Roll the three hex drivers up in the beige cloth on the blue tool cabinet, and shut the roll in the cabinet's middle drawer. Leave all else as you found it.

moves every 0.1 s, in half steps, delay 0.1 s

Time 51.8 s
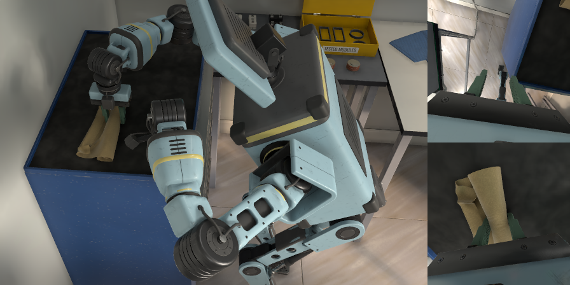C547 R432752503500600500600500493037e479704564 L478732435495600500507500600050e502696362

R500500500500500500490
R500500500500500500490
R500500500500500500494
R500500500
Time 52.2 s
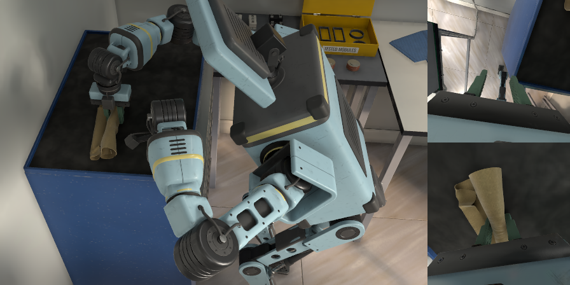C547 R432752503500600500600500493023e479704564 L478732435495600500507500600050e502696362

hold
R498504500500500500490
hold
R500502500
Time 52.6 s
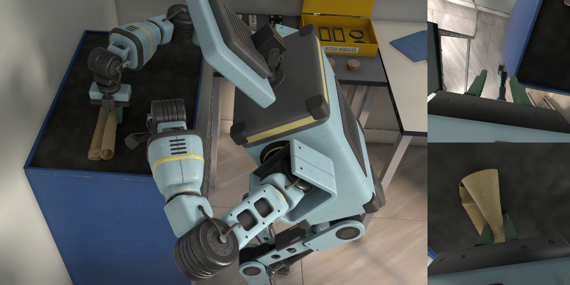C547 R432752503500600500600500493019e479704564 L478732435495600500507500600050e502696362

hold
R500502500500500500490
R500502500500500500491
R500502500500500498491
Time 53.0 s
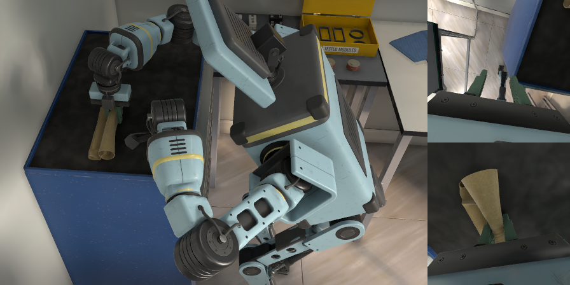C547 R432752503500600500600500493018e479704564 L478732435495600500507500600050e502696362

hold
R500502500500500500500
hold
hold
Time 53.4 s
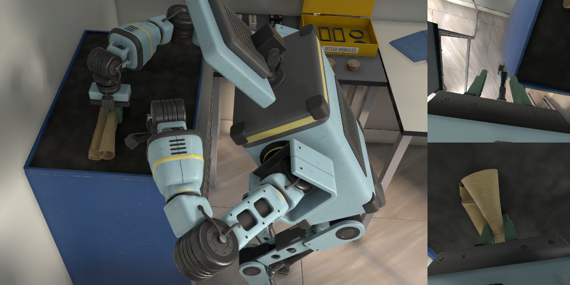C547 R432752503500600500600500493018e479704564 L478732435495600500507500600050e502696362

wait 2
R500494500
R500484500
R500468500e505478495
R502454500
